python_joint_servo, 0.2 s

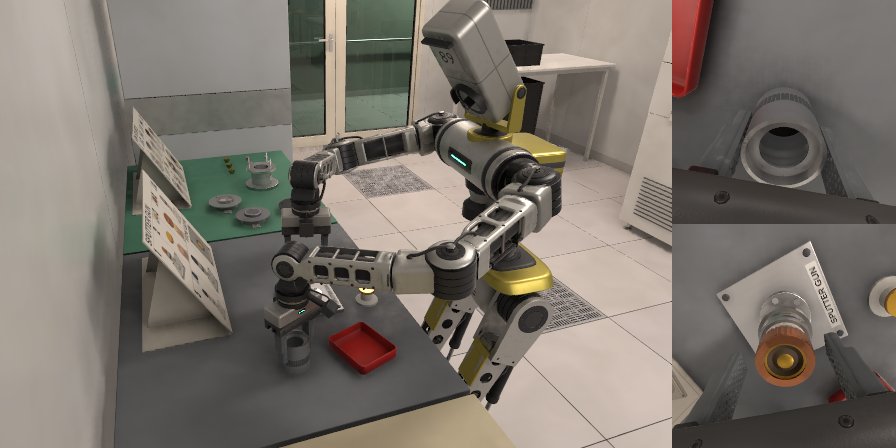R joints 78 6 -73 73 -107 102 163, 488 13 127, 1 0 -100, -99 16 -1, 71. L joints 77 33 -82 66 -100 86 154, 557 233 45, 0 0 -100, 85 53 0, 57. Torso joints 432. Base. Camera 680 1051 740, -22 -87 -45, -97 24 0
right.servo_j([1.370, 0.097, -1.266, 1.267, -1.860, 1.774, 2.838])
right.gripper.move(0.071)
left.servo_j([1.339, 0.581, -1.436, 1.147, -1.748, 1.498, 2.683])
left.gripper.move(0.057)
torso.move(0.432)
base.move(0.000, 0.000, 0.000)

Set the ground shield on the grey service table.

right.servo_j([1.370, 0.097, -1.266, 1.268, -1.861, 1.773, 2.839])
left.servo_j([1.334, 0.582, -1.436, 1.147, -1.753, 1.490, 2.689])
left.gripper.move(0.047)
